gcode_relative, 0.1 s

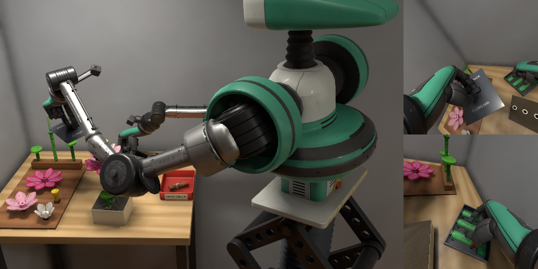R 657 13 25, 2 31 -95, 100 -3 1, 10, tips 15 30 124, 15 64 124, 7 45 63, -10 42 56, -22 42 51. L 656 203 240, 1 -18 -98, -97 22 -5, 10, tips 16 -32 125, 24 -57 126, 6 -57 125, -10 -43 57, -22 -41 52. Base. Camera -361 885 800, 54 -70 -46, -80 -61 -2

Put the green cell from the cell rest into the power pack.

T1 G91 G1 X0.0 Y0.0 Z0.0 A0.0 B0.0 C0.0 S17.9
T2 G91 G1 X0.0 Y0.0 Z0.0 A0.0 B0.0 C0.0 S0.0
